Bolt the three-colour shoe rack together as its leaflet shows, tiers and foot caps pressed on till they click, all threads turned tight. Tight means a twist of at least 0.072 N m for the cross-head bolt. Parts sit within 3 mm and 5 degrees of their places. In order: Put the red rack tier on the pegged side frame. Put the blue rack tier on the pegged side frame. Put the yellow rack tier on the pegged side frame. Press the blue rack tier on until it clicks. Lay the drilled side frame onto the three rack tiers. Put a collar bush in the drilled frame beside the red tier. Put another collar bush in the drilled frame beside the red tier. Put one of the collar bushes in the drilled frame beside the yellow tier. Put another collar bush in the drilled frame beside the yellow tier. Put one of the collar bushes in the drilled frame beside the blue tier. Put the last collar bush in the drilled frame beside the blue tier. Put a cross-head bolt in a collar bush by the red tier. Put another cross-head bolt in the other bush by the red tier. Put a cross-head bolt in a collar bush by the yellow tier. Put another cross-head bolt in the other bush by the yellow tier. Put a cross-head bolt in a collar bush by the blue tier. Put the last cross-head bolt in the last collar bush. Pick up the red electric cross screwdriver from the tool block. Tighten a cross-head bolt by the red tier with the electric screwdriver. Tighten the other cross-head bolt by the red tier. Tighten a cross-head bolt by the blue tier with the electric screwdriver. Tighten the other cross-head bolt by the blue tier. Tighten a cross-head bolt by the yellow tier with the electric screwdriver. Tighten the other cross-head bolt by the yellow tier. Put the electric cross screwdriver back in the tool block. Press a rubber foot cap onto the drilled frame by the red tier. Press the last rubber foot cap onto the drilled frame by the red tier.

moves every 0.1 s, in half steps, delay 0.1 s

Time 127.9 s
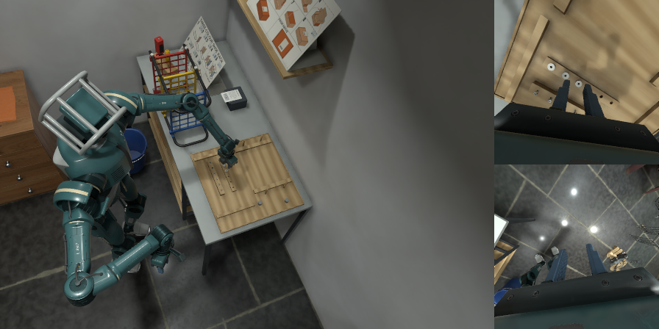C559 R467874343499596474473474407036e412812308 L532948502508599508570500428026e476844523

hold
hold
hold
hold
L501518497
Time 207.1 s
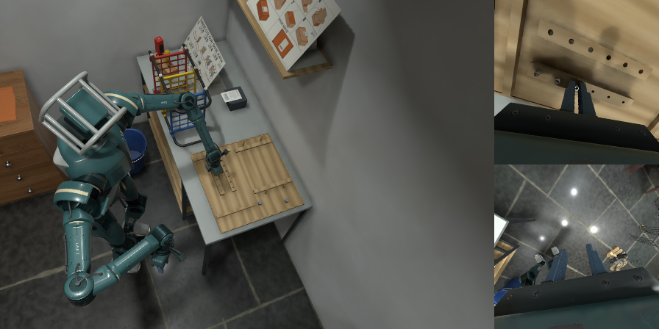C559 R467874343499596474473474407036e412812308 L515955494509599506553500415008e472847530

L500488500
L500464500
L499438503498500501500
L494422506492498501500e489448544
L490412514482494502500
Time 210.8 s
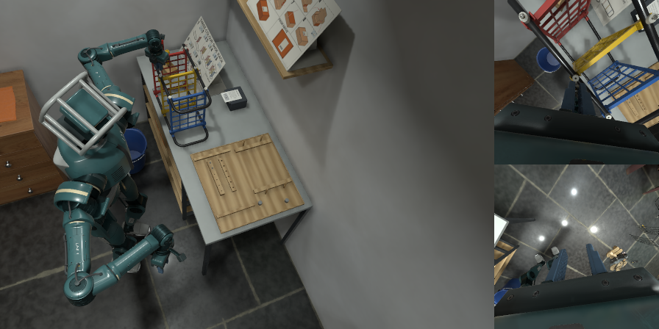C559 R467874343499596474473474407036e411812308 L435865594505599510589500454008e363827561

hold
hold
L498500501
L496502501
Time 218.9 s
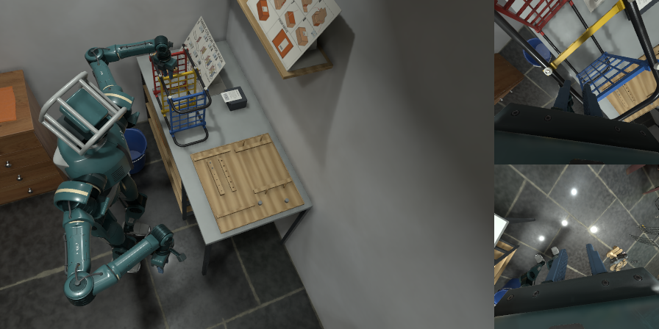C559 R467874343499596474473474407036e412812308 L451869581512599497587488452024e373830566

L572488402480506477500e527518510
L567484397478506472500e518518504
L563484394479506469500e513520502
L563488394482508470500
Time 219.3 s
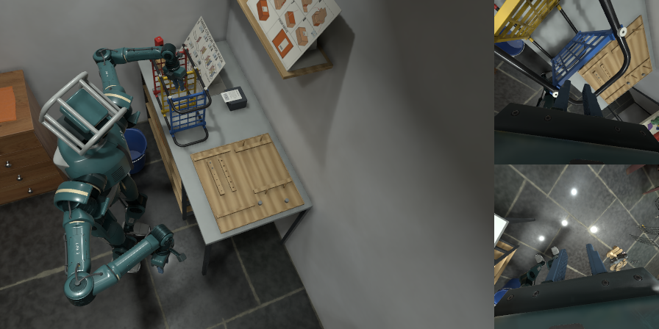C559 R467874343499596474473474407036e412812308 L466866560528594482581467452024e378833568

L567498399484508478500
L571510404485510486500
L571524410488510496500
L569536416492510501500
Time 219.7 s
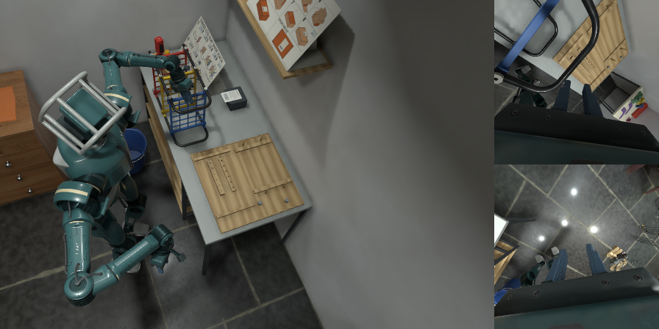C559 R466874343499596474473474407036e412812308 L479866541538588471574452452024e385833570

L565548419494510506500
L560560423497510510500
L557570430500508513500
L552578436502506512500
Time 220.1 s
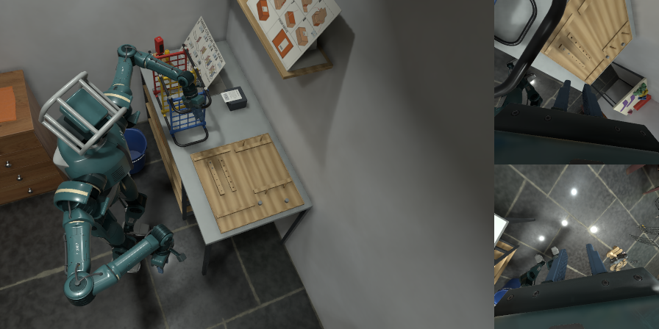C559 R467874343499596474473474407036e412812308 L492876524532588464572453449024e405827574

L548586443504506513500
L545594453508506512500
L540600463513504513500e609500465
L537606471515504512500e604502458
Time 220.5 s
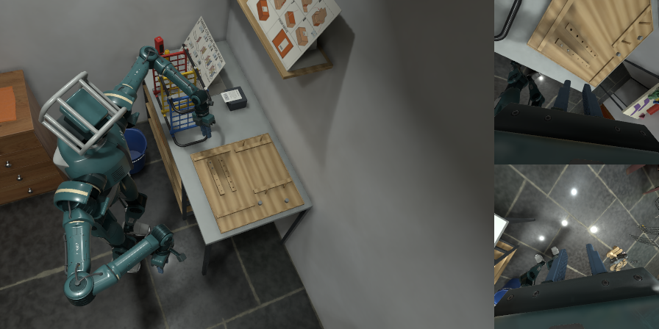C559 R467874343499596474473474407036e412812308 L503896510520592467574464444024e435825568

L530610477518504511500
L524612483525502511500
L516614486530504509500
L513614489535506505500
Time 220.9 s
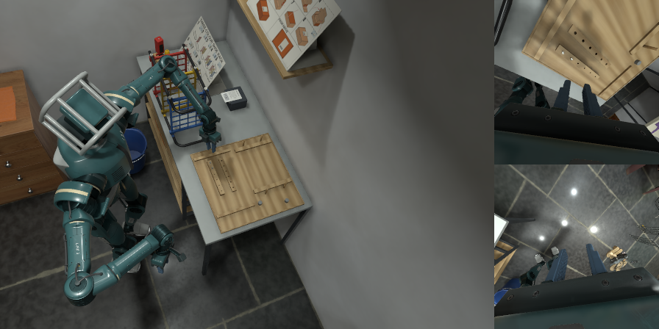C559 R467874343499596474473474407036e412812308 L509916505512597478575477439024e450827560

L512612492539506502500e578540419
L513604494538506500500e567546416
L511586494527506497500e546542431
L506564498516504497500
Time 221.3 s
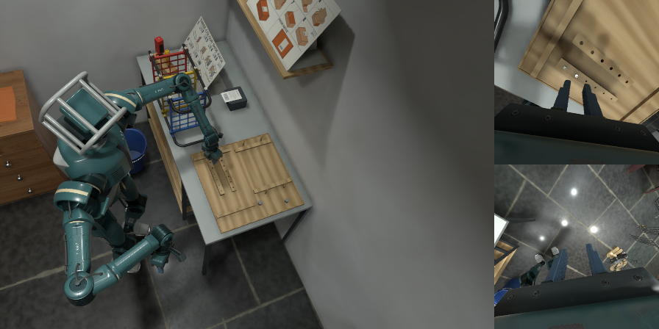C559 R467874343499596474473474407036e412812308 L511939503509600503573496432024e466836543

L504532501
L500510500
hold
L500500500
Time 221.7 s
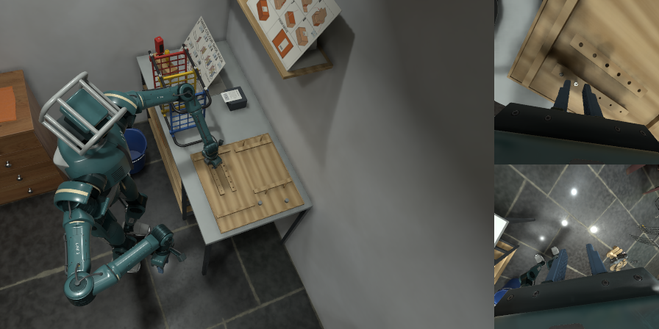C559 R467874343499596474473474407036e412812308 L512948502510599510572500430024e470841537

L500502500502500499500
L500516500
L497530499
L497532499
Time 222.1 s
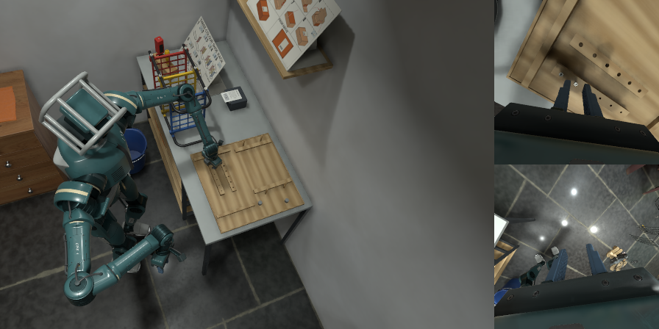C559 R467874343499596474473474407036e412812308 L512949502510599511572500430024e470842537

L499526498
hold
L500504500
hold
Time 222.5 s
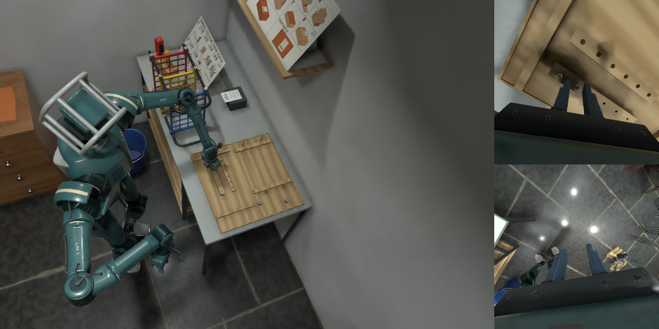C559 R467874343499596474473474407036e411812308 L512955502510599511572500430024e470845534

L500500500500500500476
hold
hold
hold
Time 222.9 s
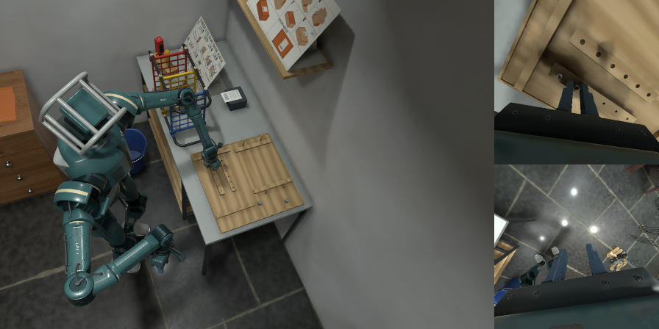C559 R467874343499596474473474407036e412812308 L512955502510599511572500430010e470845534

hold
hold
L500488500
L500466500
L501444504e497462522
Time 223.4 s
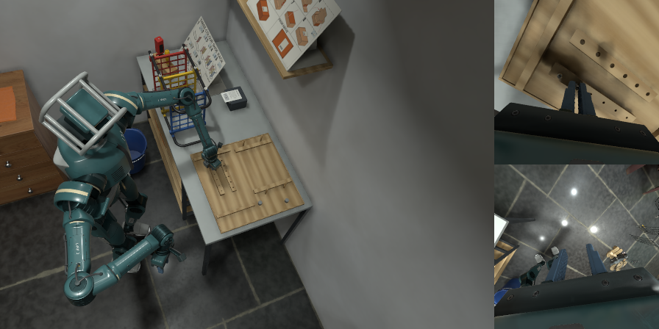C559 R467874343499596474473474407036e412812308 L512951502510599511572500430008e470843536

L503432508e496454525
L505424521
L512418542501502502500
L517414557501504502500
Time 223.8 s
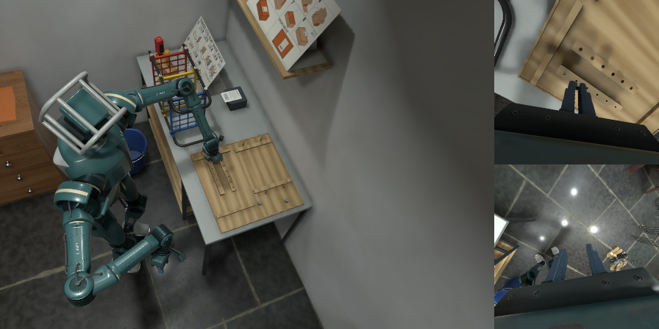C559 R467874343499596474473474407036e412812308 L513938505511599511572500430008e468836541

L519414563501504502500
L520416565503504501500
L520414565503504501500e466460537
L520414565504504499500e463462534
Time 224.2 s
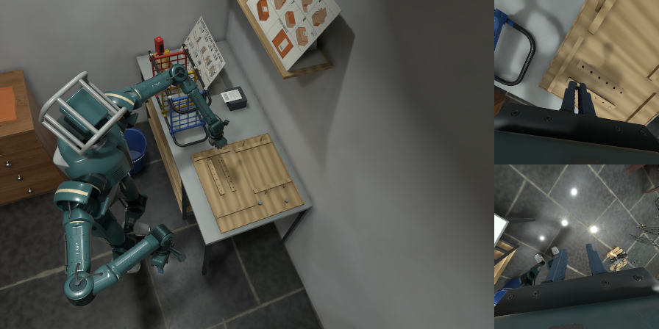C559 R467874343499596474473474407036e412812308 L517920519510599511569501428008e461827551

L518414566504504499500e460466532
L517416568504504499500e460474531
L517416570e464478525
L514418573501504497500e460482526
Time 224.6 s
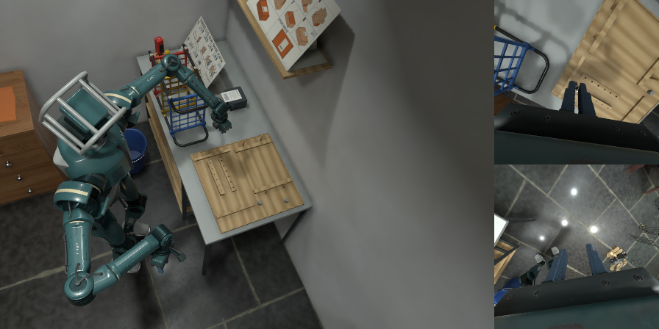C559 R467874343499596474473474407036e412812308 L521899535512598513567502426008e451819559

L509422575501504497500e460484524
L499424578501504496500
L489428580501504496500
L479430581499504496500
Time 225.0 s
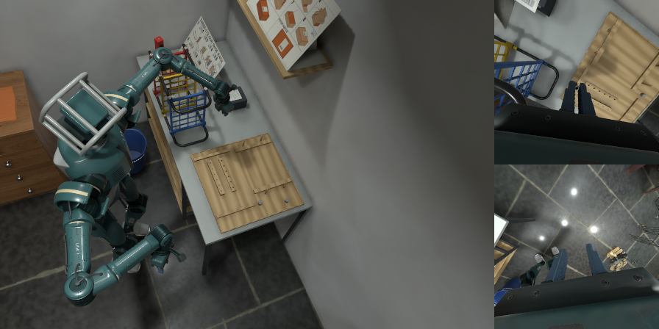C559 R467874343499596474473474407036e411813308 L522885549515598512565500424008e444817563

L466436581499504498500
L454438577
L443440570500502500500
L433446565499502503500
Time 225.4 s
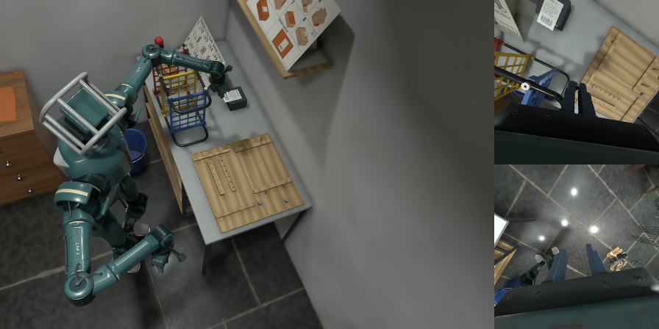C559 R467874343499596474473474407036e411813308 L512869567517598511562498422008e428820570

L425452559498502507500
L430466549498502507500
L443486536498502507500
L461508522500502506500
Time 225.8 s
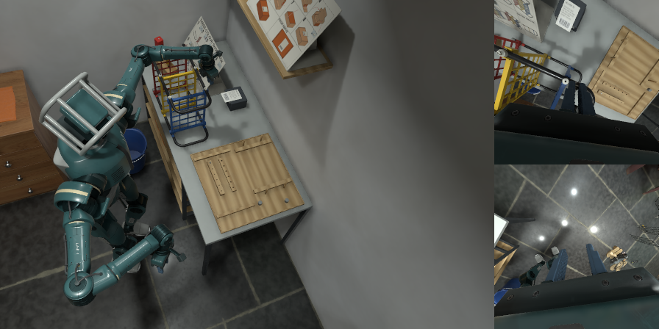C559 R466874343499596474473474407036e411813308 L498862578513599509561499421008e417826573

L480526511
L494528502
L498516501
L500504500
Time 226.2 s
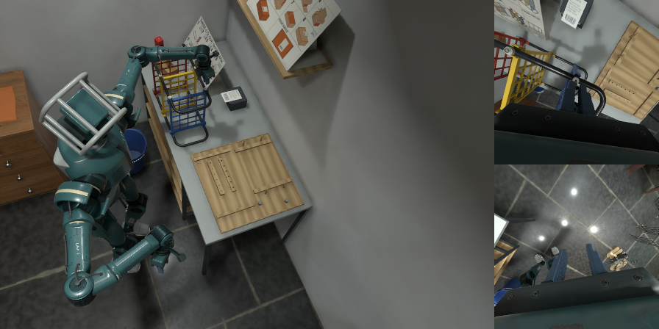C559 R467874343499596474473474407036e411813308 L495866579511599509561500420008e415827573

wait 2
L499500498
L499502496
L497510497
L497516499
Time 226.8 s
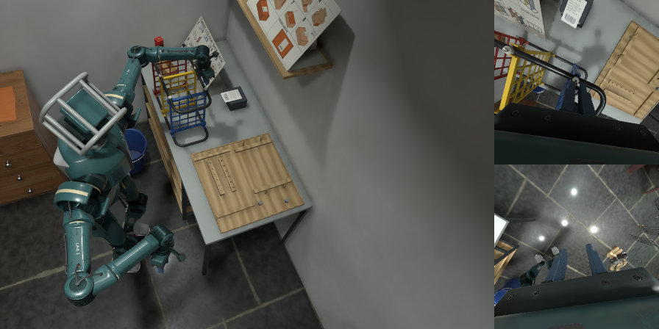C559 R467874343499596474473474407036e411813308 L495866579512599509561500420008e414827573

L500518500
L500514500
L500512500
L500512500
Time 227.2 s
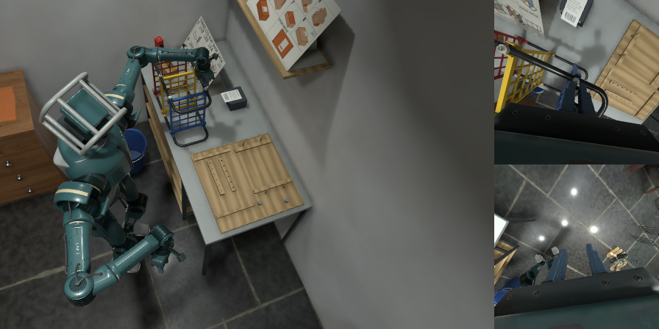C559 R467874343499596474473474407036e411813308 L495870579512599509561500421008e414828573

hold
hold
hold
L500508500
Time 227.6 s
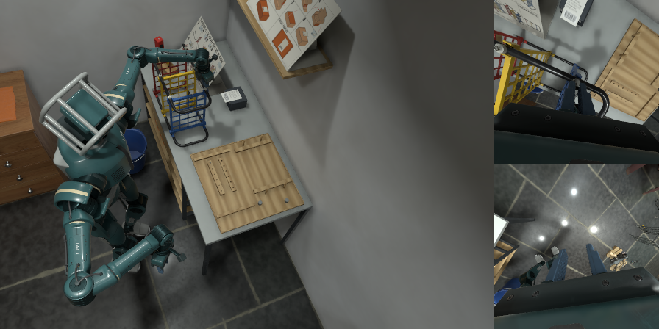C559 R467874343499596474473474407036e411813308 L495871579512599509561500420008e414828573

L500516500
L500520500
L500518500
L500514500
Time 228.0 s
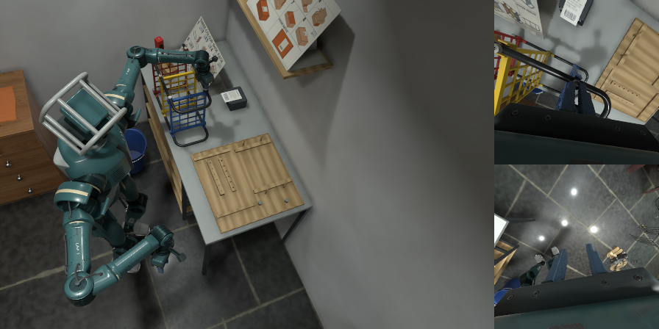C559 R467874343499596474473474407036e411813308 L495875579512599509561500420008e413828573

L499510498500500500512
L499506498
L500502500
hold
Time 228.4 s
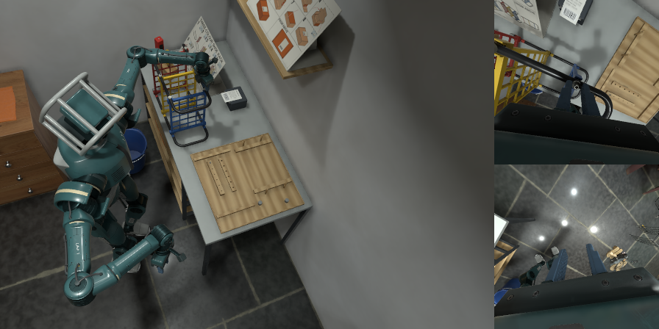C559 R467874343499596474473474407036e411813308 L495876578511599509561500420020e413828573

L500496500
L502480499
L506464498499500498504
L522466490497500497500
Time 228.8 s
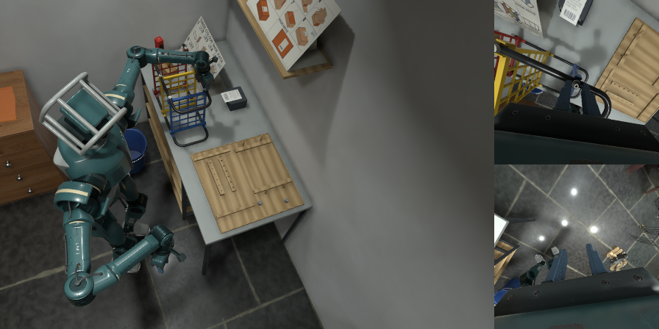C559 R467874343499596474473474407036e411813308 L495872578512599509561500421020e414828573

L542480480492500494500
L568500464489500493500
L583518453487500492500e563466485
L586530443487498494500e574464481
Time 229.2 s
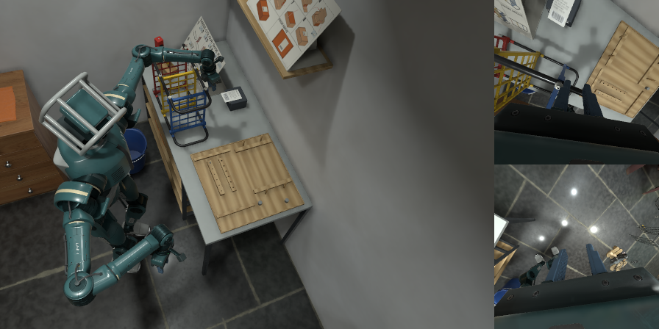C559 R467874343499596474473474407036e411812308 L508872571516599502560491421024e423823572

L579538435487496498500e578468476
L566546427489496504500e576472470
L552552421492496509500e575480466
L540558419498494511500
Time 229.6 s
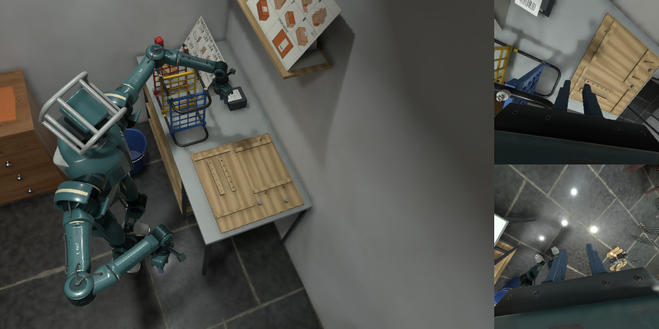C559 R467874343499596474473474407036e412812308 L521879559515599495563487423024e436818568

L532566420499494511500
L524570422501492510500
L516572423503490508500
L507576426504490505500
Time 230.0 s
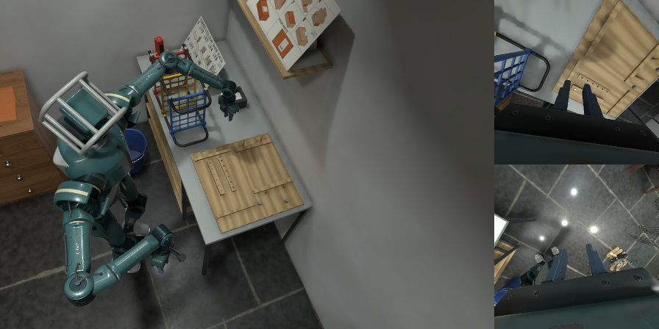C559 R467874343499596474473474407036e412812308 L528896540506600496568493427024e453818557

L495580430506490504500
L485584436505490503500
L476586441503490501500
L468586448504490501500
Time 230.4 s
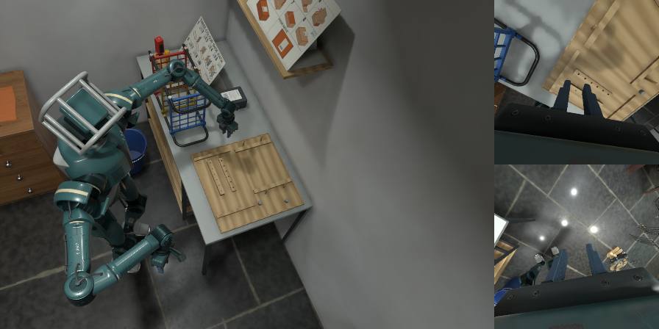C559 R467874343499596474473474407036e412812308 L526911527504600500573497432024e459822552

L461586452506490500500
L454586457509492497500e512538485
L450586460513494494500e508546487
L452586464512498492500e511544482
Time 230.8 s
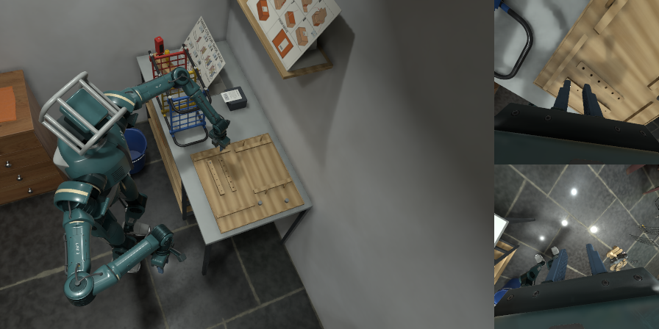C559 R467874343499596474473474407036e412812308 L517930517505600506577500437024e463829549

L459582465508500493500e508548480
L468570475504500494500e503548484
L483552487
L494528494
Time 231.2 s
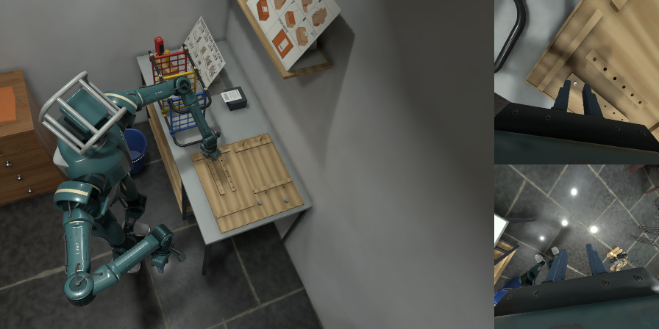C559 R467874343499596474473474407036e412812308 L509947511509599512578500437024e465840544

L499510498
hold
hold
L498516501
L499532498
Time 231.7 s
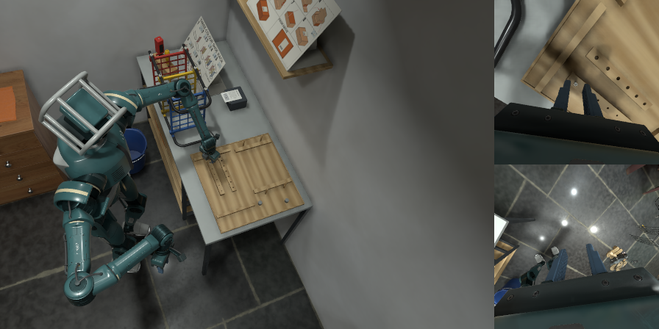C559 R467874343499596474473474407036e412812308 L509948511510599512578500437024e465842543

L499536498
L501526497
L500514500
hold
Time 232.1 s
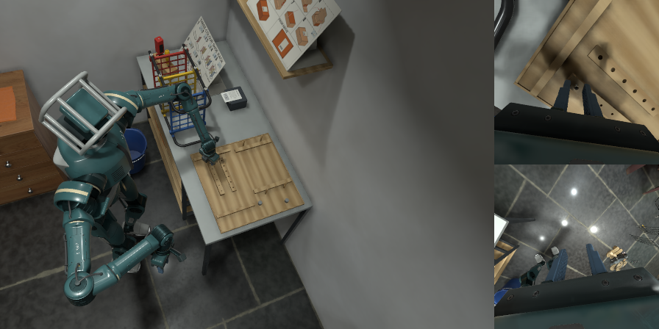C559 R467874343499596474473474407036e412812308 L508954510509599512578500437024e466845541

hold
L500500500500500500476
hold
hold
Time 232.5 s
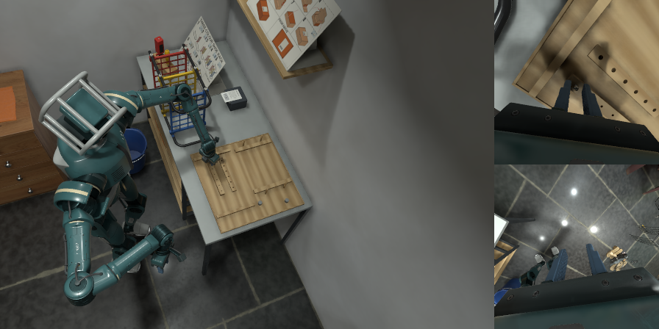C559 R467874343499596474473474407036e412812308 L509955510509599512578500437018e466846541

hold
hold
hold
L500496500
L500476500
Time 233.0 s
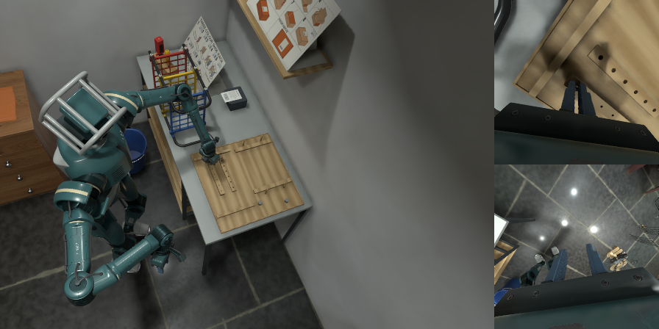C559 R467874343499596474473474407036e412812308 L508955510509599512578500437008e466846541

L500450500
L500428500498502501500
L500416500496506499500e481450538
L503402501489512499500e471442546
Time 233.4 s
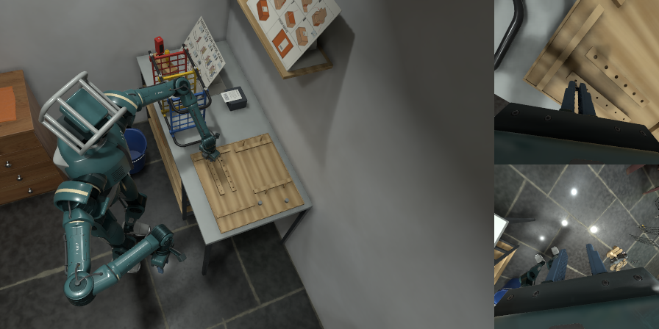C559 R467874343499596474473474407036e412812308 L509943510510599511577499436008e464841545

L501392504483518499500e455442555
L501388502477524495500e440450560
L496390501476528491500
L492392501477530487500
